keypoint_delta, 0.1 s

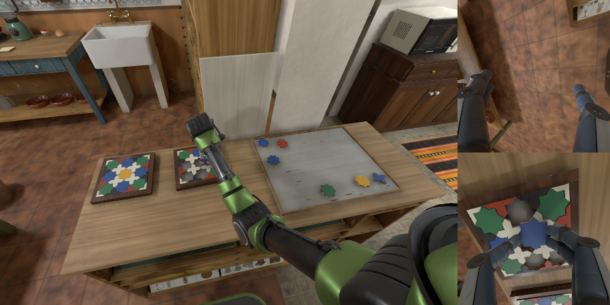R -98 628 554, 1 100 -2, 10 -3 -99, 37, tips 0 -28 144, 12 27 146, -12 26 146. L -508 850 -52, -44 90 4, 89 44 -9, 126, tips 0 75 145, 12 -74 147, -12 -74 146. Base. Head -12 47. Camera 1499, 0 73 68, 100 0 0

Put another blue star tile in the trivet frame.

R426504496495499486501501517t500510497i500491498m500493498 L500500500t500500500i500500499m500500500 B500500500
